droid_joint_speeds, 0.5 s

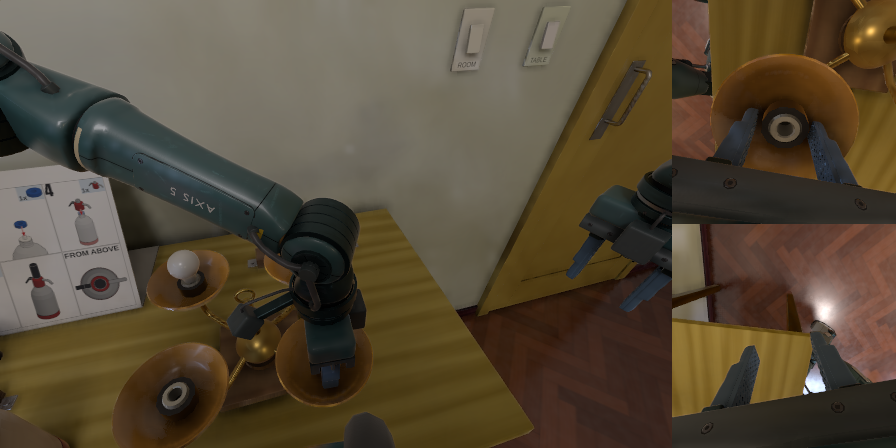R joints 122 68 -117 114 -79 88 93, 401 -321 215, 1 0 -100, -76 -64 -1, 54. L joints 111 19 -113 123 -81 66 24, 312 38 136, 0 0 -100, 96 27 0, 53. Torso joints 349. Base. Camera 115 8 528, 77 7 -63, 9 -100 0

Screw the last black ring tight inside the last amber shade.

[-0.01, 0.00, 0.00, 0.00, -0.01, -0.01, 0.00, 0.51, 0.14, -0.06, -0.14, 0.00, 0.08, -0.16, 2.18, 0.52, 0.003, 0.000, 0.000, 0.000]
